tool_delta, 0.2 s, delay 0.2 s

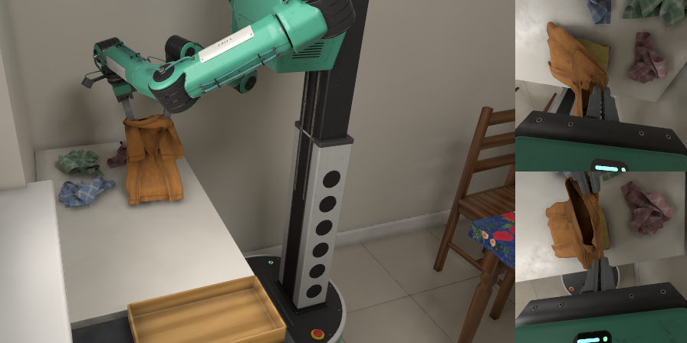R -249 628 1479, -20 98 -8, -38 0 93, 2. L -359 630 1440, 20 98 6, -38 2 93, 3. Base. Camera 1633, 3 49 87, 100 -7 0

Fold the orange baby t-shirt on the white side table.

R503515487499499500500 L497514487500500500499 B500500500
